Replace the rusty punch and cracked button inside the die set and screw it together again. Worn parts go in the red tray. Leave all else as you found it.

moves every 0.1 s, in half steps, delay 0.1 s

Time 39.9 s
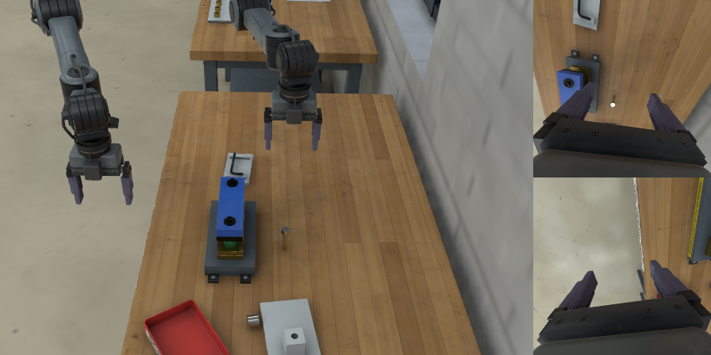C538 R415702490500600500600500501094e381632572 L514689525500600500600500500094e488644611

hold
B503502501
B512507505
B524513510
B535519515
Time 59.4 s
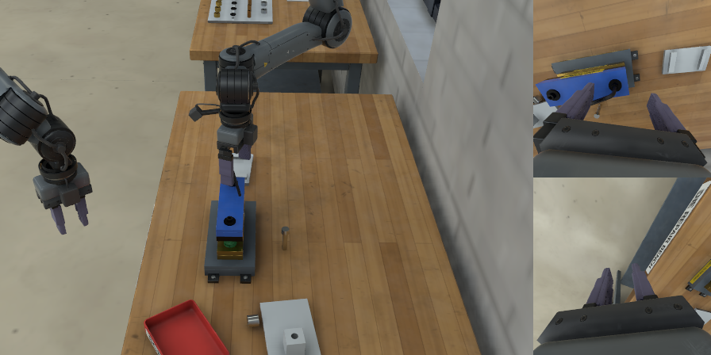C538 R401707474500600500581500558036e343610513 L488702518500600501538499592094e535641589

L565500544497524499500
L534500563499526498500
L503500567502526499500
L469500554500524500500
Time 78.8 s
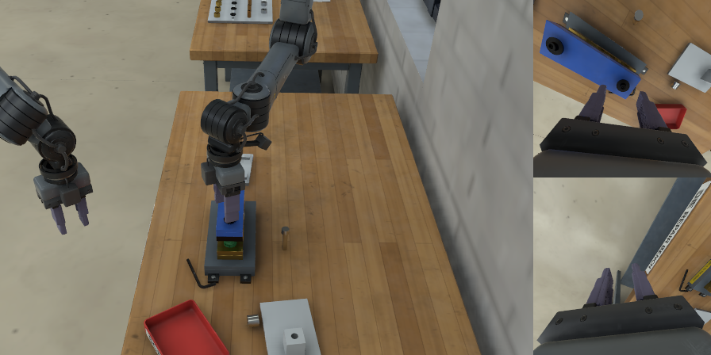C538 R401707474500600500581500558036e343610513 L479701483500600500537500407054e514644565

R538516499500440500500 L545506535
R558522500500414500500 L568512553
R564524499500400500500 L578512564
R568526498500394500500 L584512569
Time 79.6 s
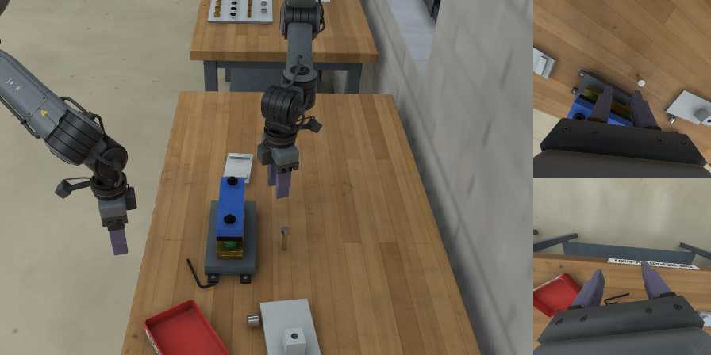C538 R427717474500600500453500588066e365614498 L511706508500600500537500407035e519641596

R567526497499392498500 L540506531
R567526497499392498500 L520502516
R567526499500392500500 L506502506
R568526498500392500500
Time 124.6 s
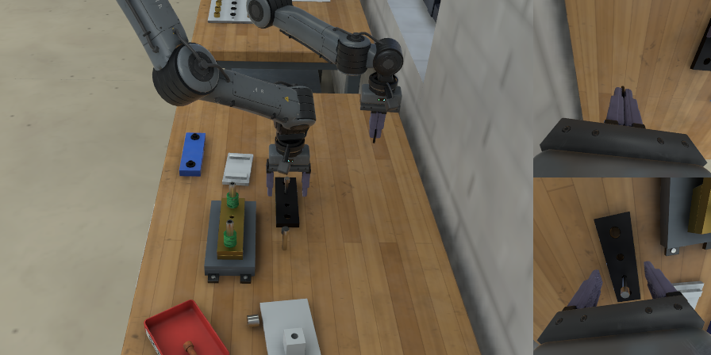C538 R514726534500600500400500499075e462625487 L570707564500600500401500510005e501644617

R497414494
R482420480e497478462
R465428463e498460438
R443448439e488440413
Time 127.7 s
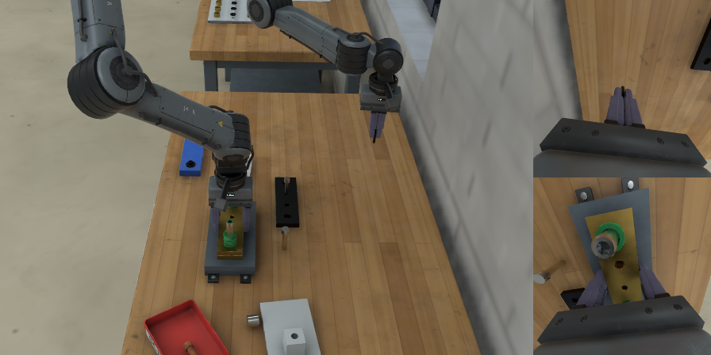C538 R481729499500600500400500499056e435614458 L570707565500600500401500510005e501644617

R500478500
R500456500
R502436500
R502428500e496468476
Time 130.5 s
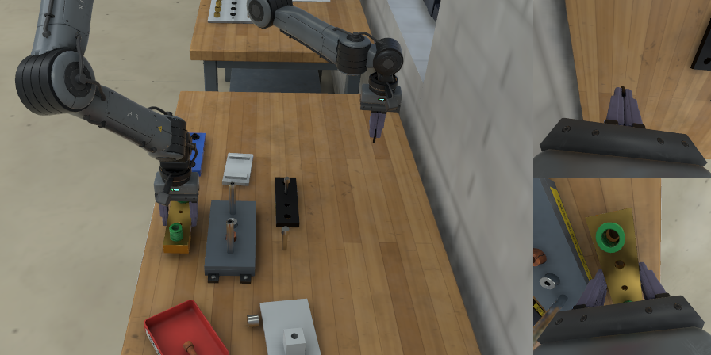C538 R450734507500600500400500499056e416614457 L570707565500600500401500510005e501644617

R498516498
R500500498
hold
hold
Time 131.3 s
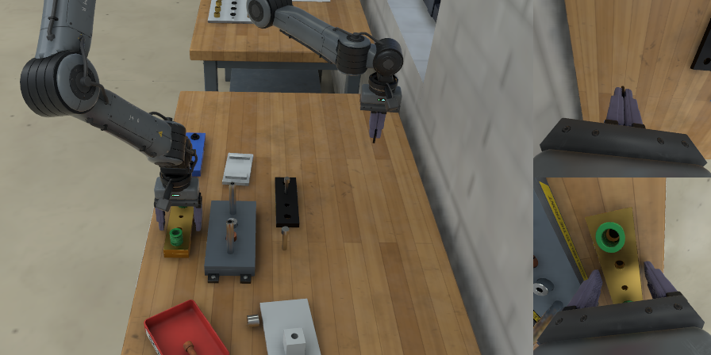C538 R450736507500600500400500499065e417615458 L570707565500600500401500510005e501644617

hold
R504470498500500500519
R512444497
R547442486
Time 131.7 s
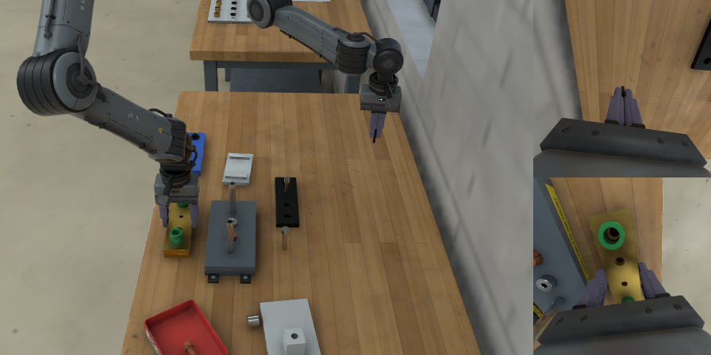C538 R451730507500600500400500499056e415612456 L569707565500600500401500510005e501644617

R582452477500500500480
R607466473e565496496
R609480472
R591486476
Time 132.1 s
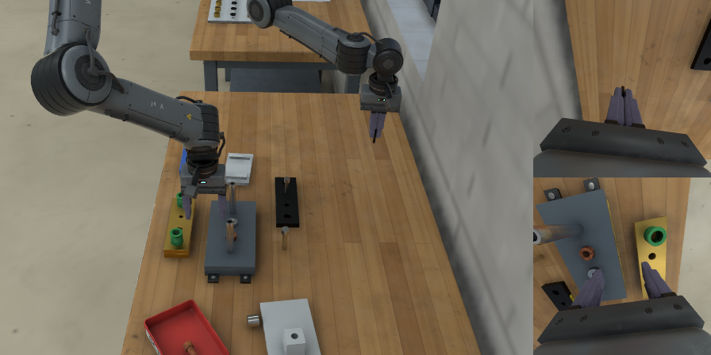C538 R472723501500600500400500499052e427611455 L570707565500600500401500510005e501644617

R562492483
R533496491
hold
hold
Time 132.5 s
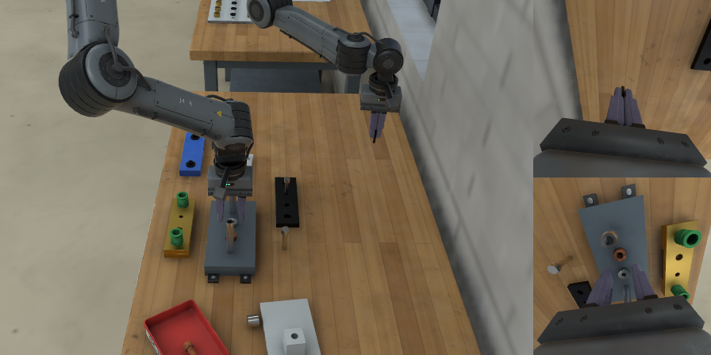C538 R481721499500600500400500499036e433611456 L570707565500600500401500510005e501644617

hold
hold
hold
R499512486
R501524472
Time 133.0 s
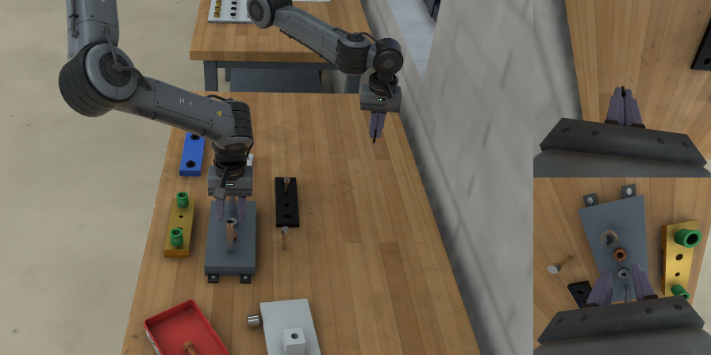C538 R481722499500600500400500499036e433611456 L570707565500600500401500510005e501644617

R501530472
R500530482500498500500
R499530492
R500528498
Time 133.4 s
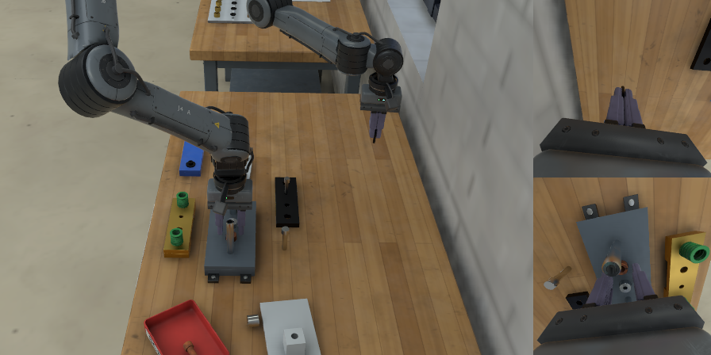C538 R481728494499600500400499498036e433613457 L570707565500600500401500510005e501644617

R500516500
hold
R500500500
R500500500500500500464
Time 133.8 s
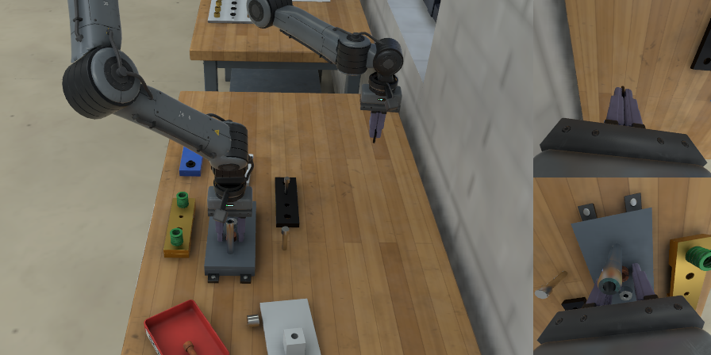C538 R481731494500600500400500498036e433614458 L570707565500600500401500510005e501644617

hold
hold
hold
hold
hold
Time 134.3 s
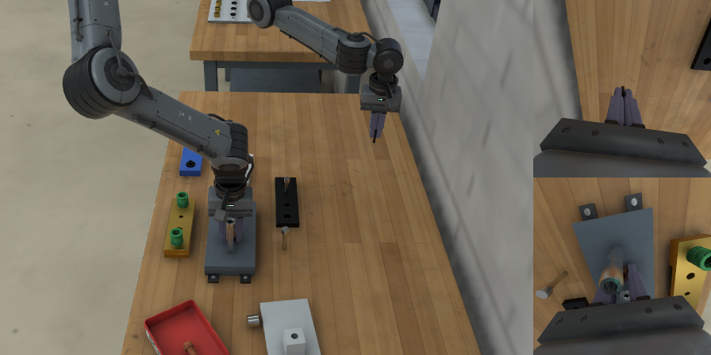C538 R481731494500600500400500498023e433614458 L570707565500600500401500510005e501644617

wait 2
R498494500
R498490500
R498484500
R498480500
R498478500
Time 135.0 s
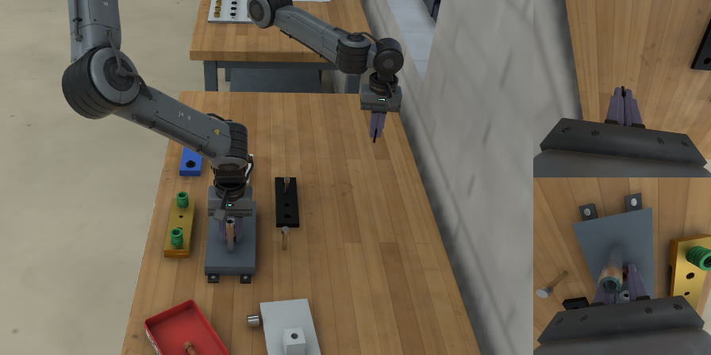C538 R481731494500600500400500498023e433613458 L570707565500600500401500510005e501644617

R498474500
R500458500
R502440498e496472478
R502426498
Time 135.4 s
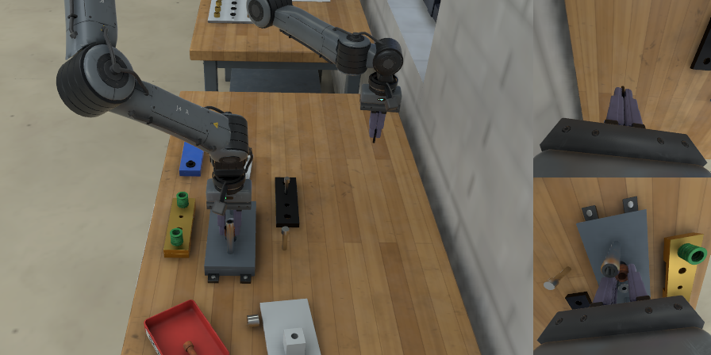C538 R481723494500600500400500498023e431609454 L570707565500600500401500510005e501644617

R498418498
R495418491
R492422477
R481434448
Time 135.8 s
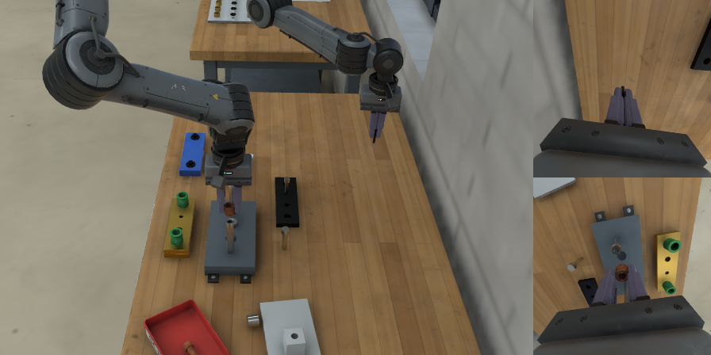C538 R480705492500600500400500498023e427601449 L570707565500600500401500510005e501644617

R471448419
R461470400
R458488392e431450484
R458498390
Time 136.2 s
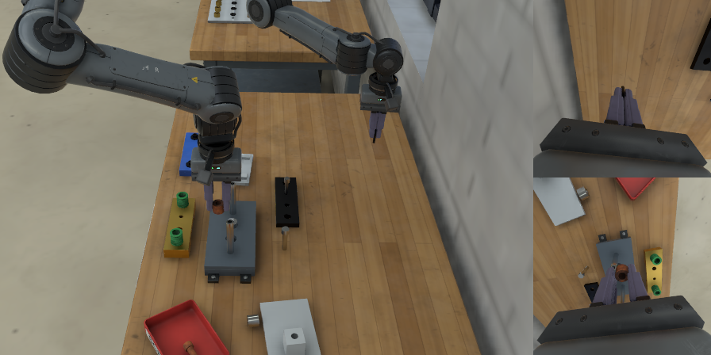C538 R473696474499600500400499498023e413590443 L570707564500600500401500510005e501644617

R458500388
R458502388
R458506392
R466518411
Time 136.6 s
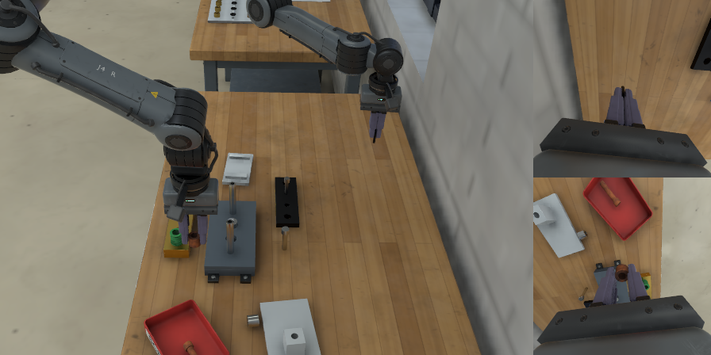C538 R463696449500600501400500498023e402583443 L570707565500600500401500510005e501643617

R474530431498500500500
R482542450
R487550467
R492558481
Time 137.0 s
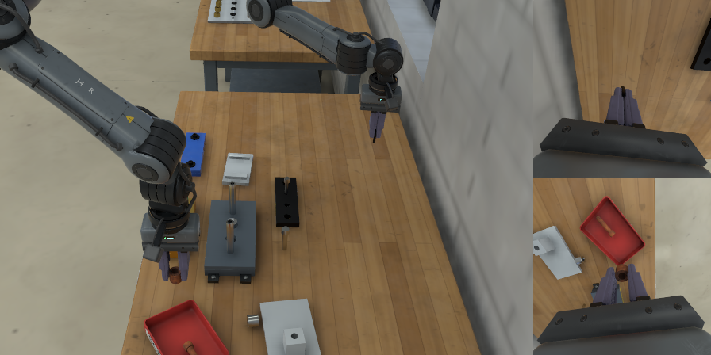C538 R458702436500600500400500498023e402585444 L570707565500600500401500510005e501643617

R497562494e528528505
R498562498e532530505
R500560498
R500556500
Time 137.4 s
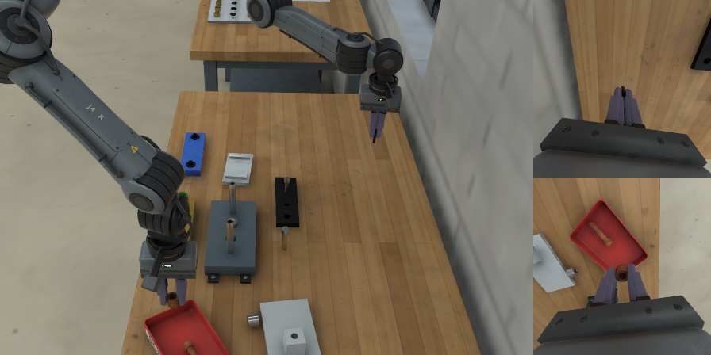C538 R457716433500600500400500498023e408591445 L570707565500600500401500510005e501644617

R500546502
R502526500
hold
hold
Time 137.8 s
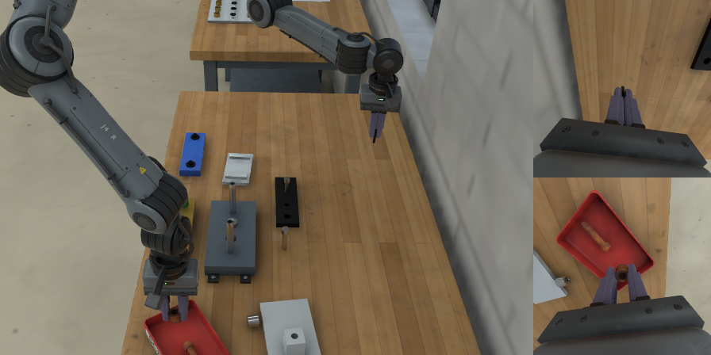C538 R457726433500600500400500498023e413597447 L570707565500600500401500510005e501644617

R498498500
R500502500
R500516500
R500530500
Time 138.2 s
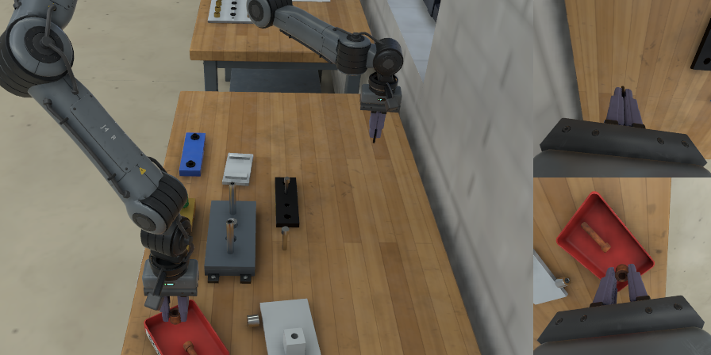C538 R457726433500600500400500498023e414598447 L570707564500600500401500510005e501644617

R500536502
R500534500
R500526500
R500518500500500500513
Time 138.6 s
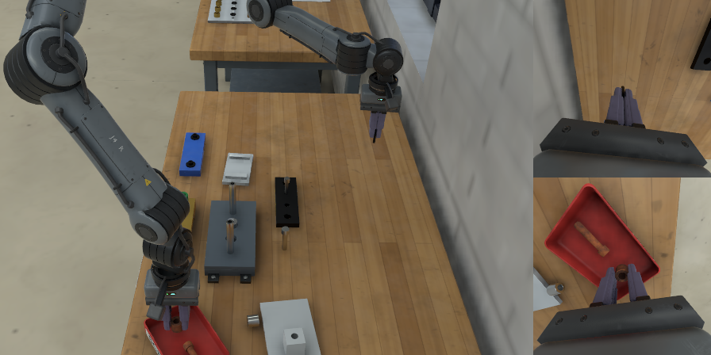C538 R457734433499600500400499498023e417603450 L570707565500600500401500510005e501644617

R500510500
hold
hold
R500500500
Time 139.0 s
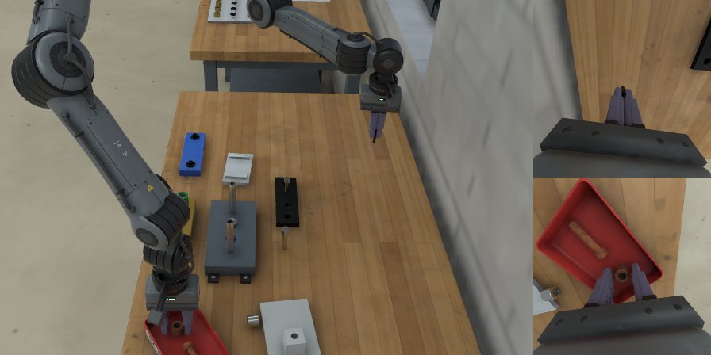C538 R457736433500600500400500498036e418604450 L570707565500600500401500510005e501644617

hold
hold
R506472501500492496500
R516446501501478490500
R538450501500448476500
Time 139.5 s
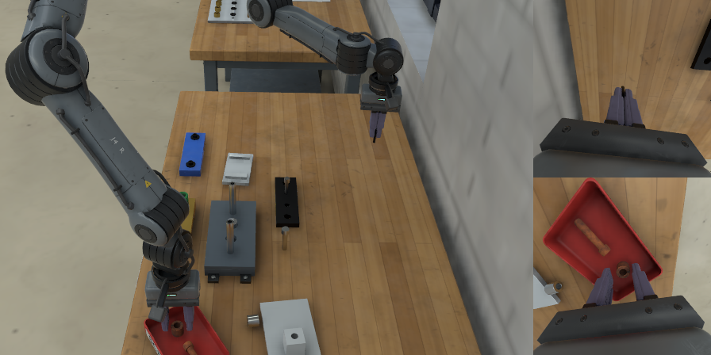C538 R459730433503600500401503490036e414600448 L570707565500600500401500510005e501644617

R561472512499418464504
R571486516492404455500
R573494513484404450500e500496498
R571496512474406450500
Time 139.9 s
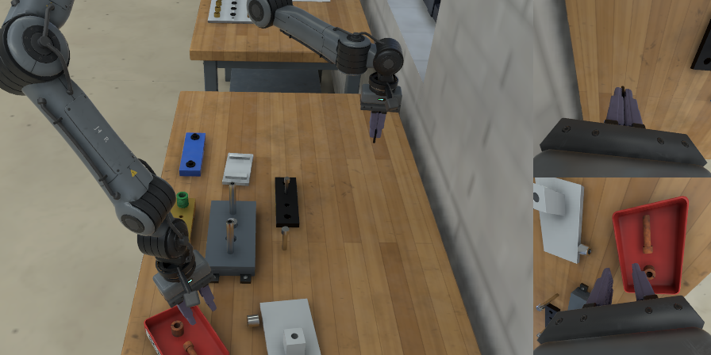C538 R473726436532594507434528430040e412596446 L570707565500600500401500510005e501644617

R573496513466408449500
R569500512460414448500
R565504512456422448500
R551512511462440456500
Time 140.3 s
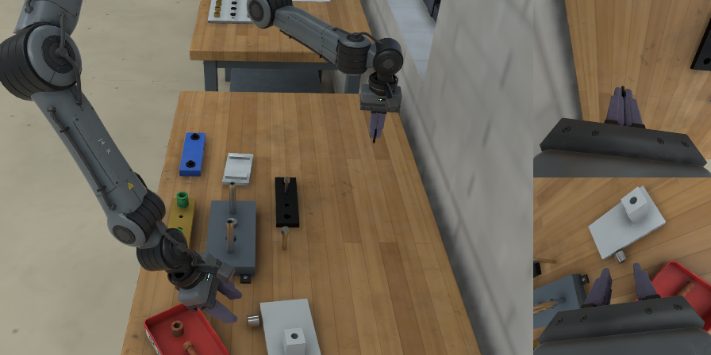C538 R489725438561579512502514401040e416602449 L570707564500600500401500510005e501644617

R533518509473460469500
R518514504485480485500
R506504501494496495500
R500500498
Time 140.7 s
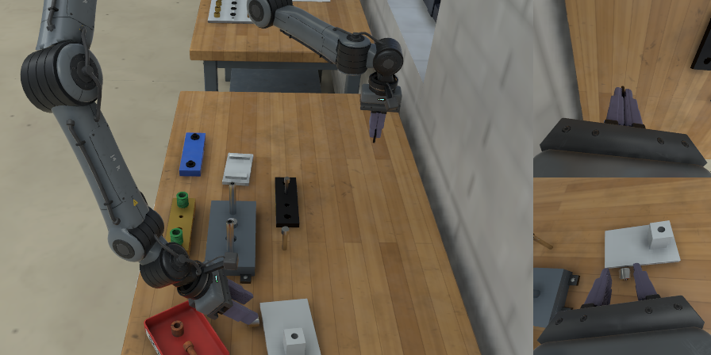C538 R493728439569571515522500402040e420609453 L570707565500600500401500510005e501644617

hold
hold
hold
R500518498500502500500
R500536498
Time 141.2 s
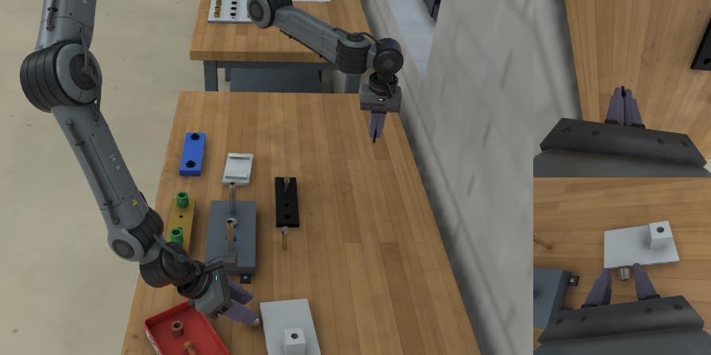C538 R493728439569571514521499402040e420610454 L570707564500600500401500510005e501644617

R502542504502504500500
R500536502
R498520500
hold
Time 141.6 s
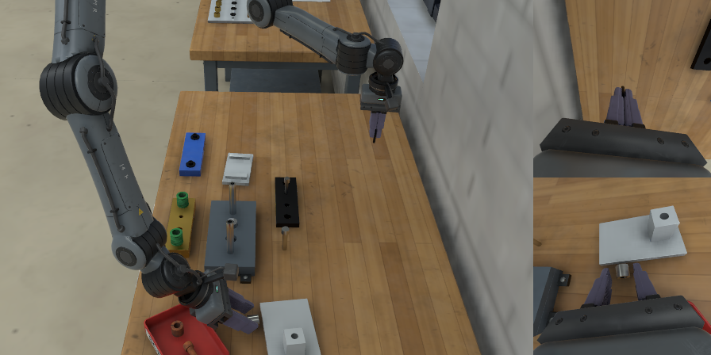C538 R493736439569571513519500402040e424618461 L570707565500600500401500510005e501644617

R500500498
R500500498498500500460
hold
hold
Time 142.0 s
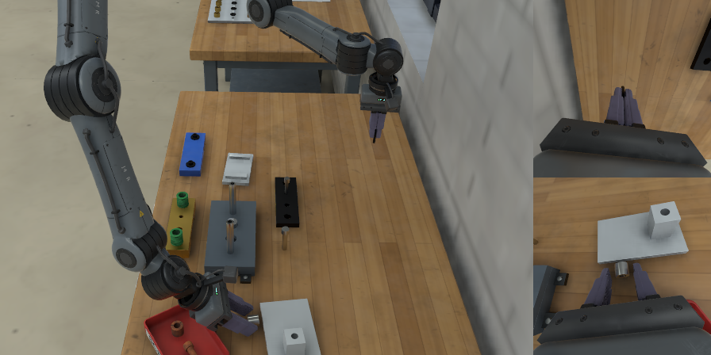C538 R493737439569571513519500402040e424618461 L570707565500600500401500510005e501644617

hold
hold
hold
hold
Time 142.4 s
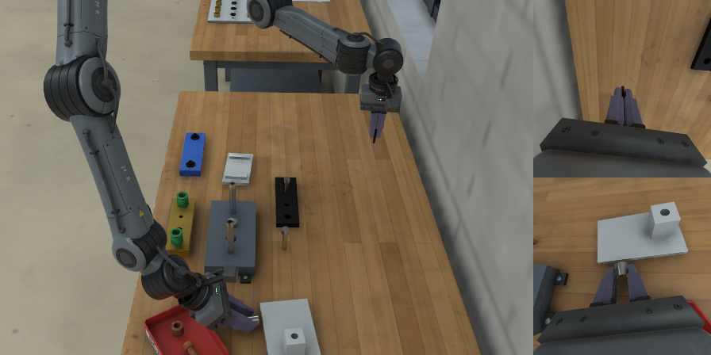C538 R493737439569571513519499402023e424618461 L570707565500600500401500510005e501644617

hold
R502470500
R500438500
R498418496
R498414500502500500500
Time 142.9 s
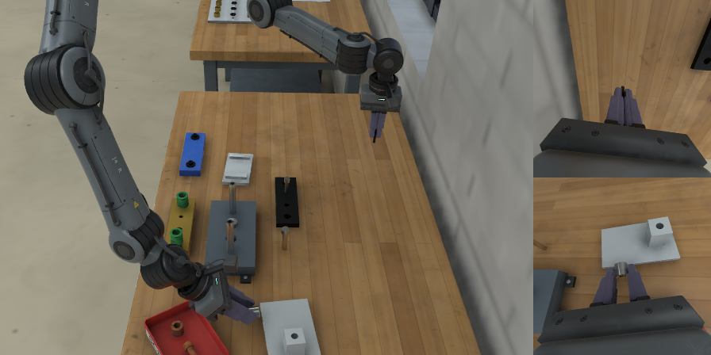C538 R493725439569571512518499402023e418606452 L570707564500600500401500510005e501644617

R500410504
R500410504504502500500e461424466
R499412512516516501500
R496420528532532505500
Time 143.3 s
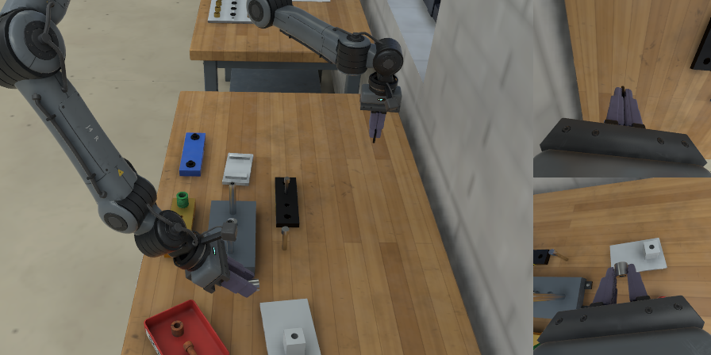C538 R493705440569571512512505401023e408590444 L570707564500600500401500510005e501644617

R490444545550554506500
R487466557563570510500
R486486563571576510500
R486494561572578508500
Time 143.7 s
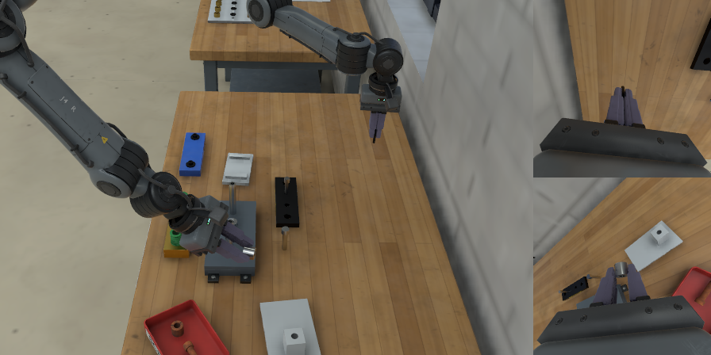C538 R490697452569571510464546419023e396586446 L570707565500600500401500510005e501644617

R486500561572580508500e477510512
R486500561574580509500e483510511
R486500561574578507500e481514512
R484500561574578507500e481516514
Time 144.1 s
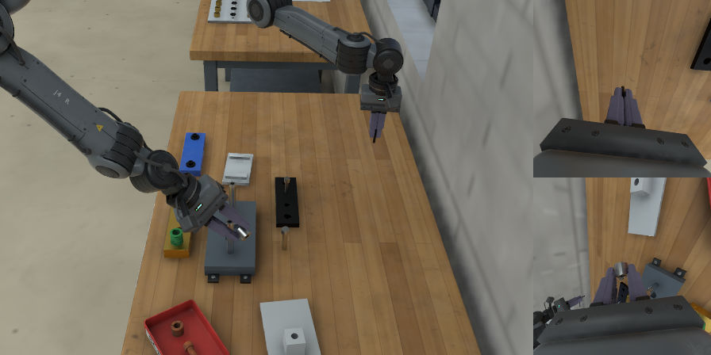C538 R488696464570571507432570477023e393588448 L570707565500600500401500510005e501644617

R486500563574578507500e483518515
R488500563572578504500e487520515
R486500563572578502500e486522517
R484502561574578503500e488522517
